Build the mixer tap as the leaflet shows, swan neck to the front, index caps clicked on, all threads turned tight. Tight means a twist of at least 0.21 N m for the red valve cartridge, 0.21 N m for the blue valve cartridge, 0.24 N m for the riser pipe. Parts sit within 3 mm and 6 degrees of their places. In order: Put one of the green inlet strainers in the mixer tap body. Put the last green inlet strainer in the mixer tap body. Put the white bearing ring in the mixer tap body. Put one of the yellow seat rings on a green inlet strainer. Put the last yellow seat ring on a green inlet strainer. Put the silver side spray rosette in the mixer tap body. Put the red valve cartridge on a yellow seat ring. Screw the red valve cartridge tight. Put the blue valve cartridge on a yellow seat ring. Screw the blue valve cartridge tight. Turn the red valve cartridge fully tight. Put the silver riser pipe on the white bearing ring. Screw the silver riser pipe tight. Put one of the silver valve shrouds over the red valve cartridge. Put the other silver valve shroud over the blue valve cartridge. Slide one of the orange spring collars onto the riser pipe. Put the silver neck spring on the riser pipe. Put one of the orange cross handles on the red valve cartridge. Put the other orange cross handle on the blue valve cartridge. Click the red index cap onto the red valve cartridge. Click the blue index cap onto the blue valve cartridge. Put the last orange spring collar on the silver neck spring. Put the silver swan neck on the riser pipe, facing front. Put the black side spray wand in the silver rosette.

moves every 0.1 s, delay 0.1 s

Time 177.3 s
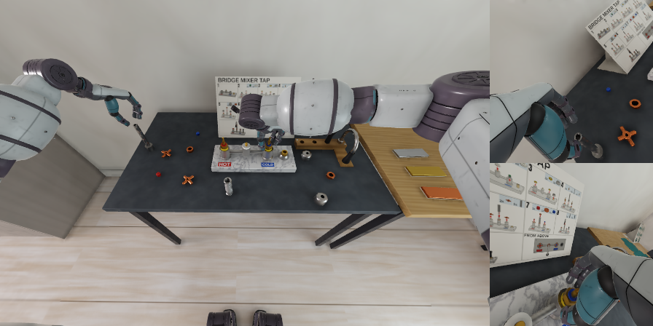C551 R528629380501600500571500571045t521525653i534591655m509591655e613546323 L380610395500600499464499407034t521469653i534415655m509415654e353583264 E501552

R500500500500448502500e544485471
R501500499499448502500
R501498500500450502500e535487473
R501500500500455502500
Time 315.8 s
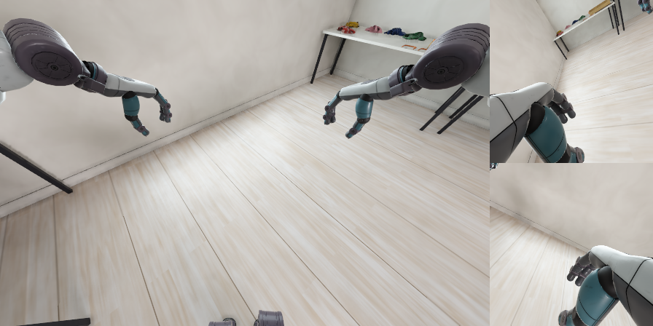C549 R580582361500600500455500589061t521518653i534598655m509599654e671526258 L430582359500600500456500410061t521482653i534402654m509402655e339522248 E500550

B500500438
B500500433
B500500430
B500500427
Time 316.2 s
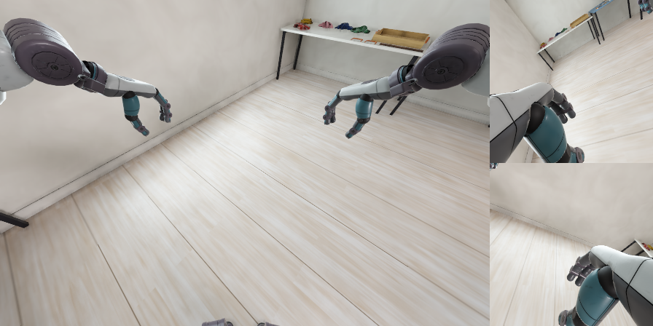C549 R580582361500600500455500589061t521518653i534598655m509599654e670526259 L430582359500600500456500410061t521482653i534402654m509402655e339522247 E500550

B500500423
B500500420
B500500418
B500500416
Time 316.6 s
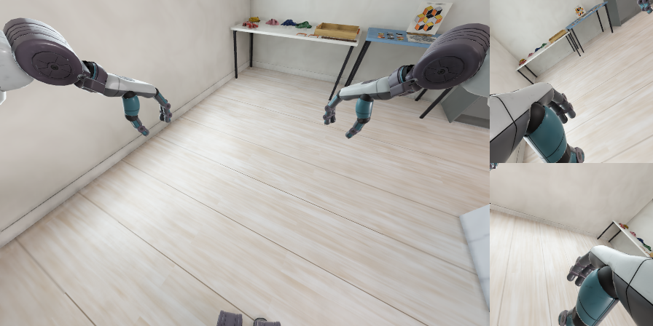C549 R580582361500600500455500589061t521518653i534598655m509599654e670526260 L430582359500600500456500410061t521482653i534402654m509402655e339522246 E500550

B500500414
B500500413
B500500412
B500500412
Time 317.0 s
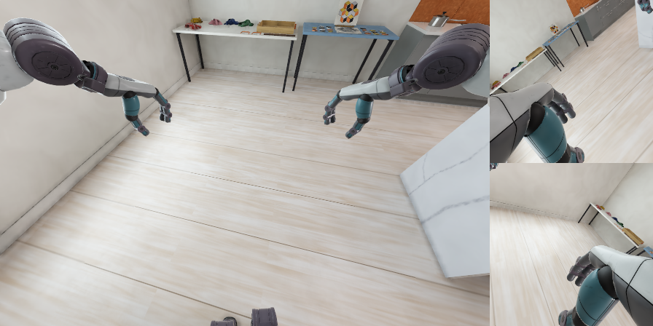C549 R580582361500600500455500589061t521518653i534598655m509599654e670526260 L430582359500600500456500410061t521482653i534402654m509402655e338522246 E500550

B500500412
B500500413
B500500414
B500500416
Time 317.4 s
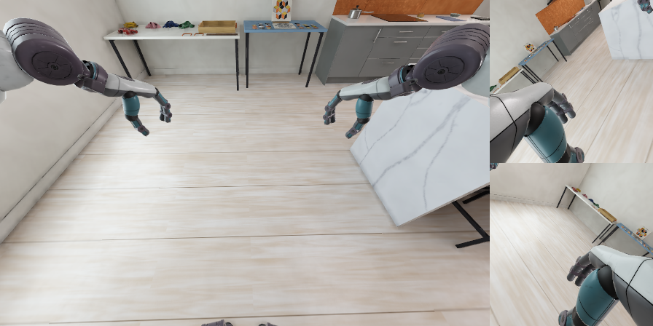C549 R580582361500600500455500589061t521518653i534598655m509599654e670526260 L430582359500600500456499410061t521482653i534402654m509402655e338522246 E500550

B500500418
B500500420
B500500423
B500500427
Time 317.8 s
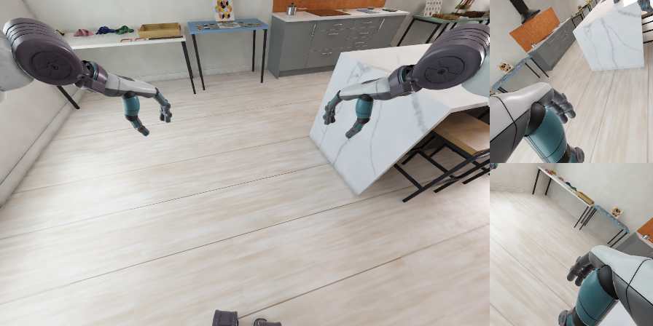C549 R580582361500600500455500589061t521518653i534598655m509599654e672526255 L430582359500600500456499410061t521482653i534402654m509402655e340522251 E500550

B500500430
B500500434
B500500438
B500500443
